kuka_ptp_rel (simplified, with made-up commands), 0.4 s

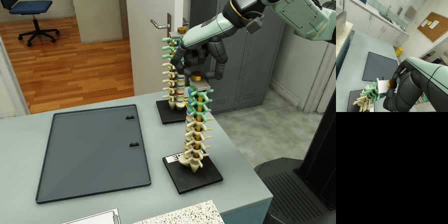R joints -13 27 93 -27 -94 41, 707 68 341, 0 0 -100, 81 -59 0, 17, tips 23 31 128, 23 81 130, 8 54 75, -13 51 67. Torso joints 841. Base. Camera 974 610 686, -26 -75 -60, -95 32 0

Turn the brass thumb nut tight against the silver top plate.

PTP_REL {A1 7.45, A2 -2.41, A3 4.14, A4 22.07, A5 7.18, A6 -33.66}
GRIP(16.7)
SET_index({index_x 0.0, index_y 0.9, index_z 0.3})
SET_middle({middle_x 0.0, middle_y -1.0, middle_z 6.6})
SET_ring({ring_x 0.0, ring_y -2.1, ring_z 5.8})
